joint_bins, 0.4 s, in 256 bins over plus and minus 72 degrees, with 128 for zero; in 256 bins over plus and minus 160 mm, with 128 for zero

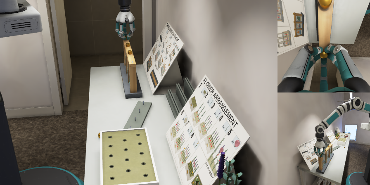R joints -22 70 58 0 52 -85, 698 266 200, 0 0 -100, -30 96 0, 19, tips 0 -17 147, 16 -6 146, 11 14 146, -10 15 147, -17 -4 146. Torso joints 882. Base. Camera -77 -1439 784, 40 80 -45, 89 -46 -2

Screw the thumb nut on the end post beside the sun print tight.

128 128 128 128 128 209 7 128 128 128 128 128 128 128 128 128 128 128 128 128 128 128 128 128 128 128
